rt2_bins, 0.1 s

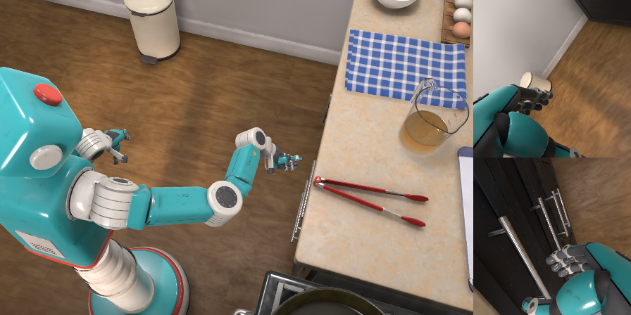R 361 -471 845, 28 -95 -17, 0 18 -98, 39, tips 10 6 82, 14 56 83, 3 55 83, -8 56 80, -19 57 72. L 254 -16 870, -3 0 -100, -100 0 3, 63, tips 10 8 81, 14 -69 82, 3 -70 83, -8 -70 80, -19 -69 68. Camera -179 -458 1843, 45 13 -88, 28 -96 0

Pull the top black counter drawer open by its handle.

0 128 128 122 128 128 128 96 128 128 128 128 128 128 128 128 128 128 128 128 128 128 128 128 128 120 128 129 128 0 128 128 128 128 128 128 128 128 128 128 128 128 128 128 128
